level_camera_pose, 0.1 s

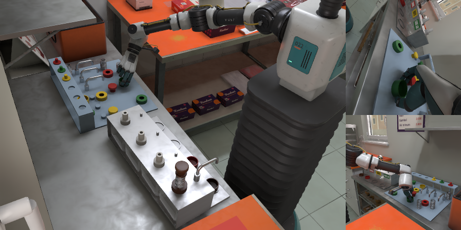R -164 1003 1354, -40 91 -1, 2 -1 -100, 44, tips 15 18 124, 23 77 125, 6 76 125, -10 40 62, -21 40 56. Base. Camera 1834, 5 67 74, 100 -7 0
R459751589460591499502499400044t500500500i500500500m500500500r500500500l500500500 B500500500

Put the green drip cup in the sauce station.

R459749588460592499502500400029t501513498i499492499m500493499r500500497l500500499
